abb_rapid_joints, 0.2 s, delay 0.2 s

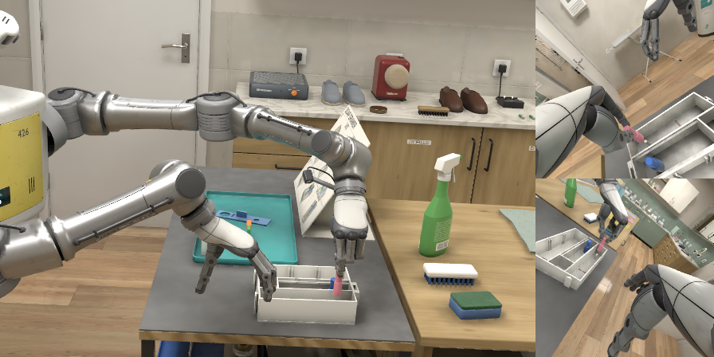R joints 73 43 -48 85 -118 75 -149, 711 -64 134, 2 1 -100, 93 37 2, 104, tips 9 -10 133, 25 112 135, 7 113 135, -11 113 131. L joints 91 36 -80 42 126 -60 -47, 847 147 117, 3 -5 -100, -44 90 -5, 0, tips 17 -38 133, 18 -61 135, 7 -49 68, -11 -47 60. Torso joints 645. Base. Camera 1211 -1119 760, -37 87 -33, 91 41 6
T_ROB_R: MoveAbsJ [73.5,42.8,-48.4,85.0,-118.1,74.8,-149.3], vmax, fine, tool0;
T_ROB_R: g_MoveTo 103.7;
T_ROB_R: Set_thumb [8.8,-10.0,133.1];
T_ROB_R: Set_index [24.9,112.3,134.9];
T_ROB_R: Set_middle [6.5,112.7,135.3];
T_ROB_R: Set_ring [-11.4,113.1,131.3];
T_ROB_L: MoveAbsJ [90.9,35.5,-79.8,41.9,126.4,-60.5,-47.2], vmax, fine, tool0;
T_ROB_L: g_MoveTo 0.5;
T_ROB_L: Set_thumb [16.6,-38.4,133.3];
T_ROB_L: Set_index [17.7,-61.1,135.0];
T_ROB_L: Set_middle [6.6,-49.0,68.0];
T_ROB_L: Set_ring [-10.9,-46.8,60.2];
Set_torso [644.8];
Set_base [0.0,0.0,0.0];

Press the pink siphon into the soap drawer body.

T_ROB_R: Set_thumb [8.8,-9.9,133.1];
T_ROB_R: Set_index [24.9,112.2,134.9];
T_ROB_R: Set_ring [-11.4,113.0,131.4];
T_ROB_L: MoveAbsJ [88.6,36.6,-79.3,44.9,126.0,-57.3,-47.5], vmax, fine, tool0;
T_ROB_L: g_MoveTo 0.4;
T_ROB_L: Set_thumb [21.5,-77.6,111.6];
T_ROB_L: Set_index [25.7,-21.5,110.8];
T_ROB_L: Set_middle [6.5,-49.1,67.9];
T_ROB_L: Set_ring [-10.9,-46.6,60.2];
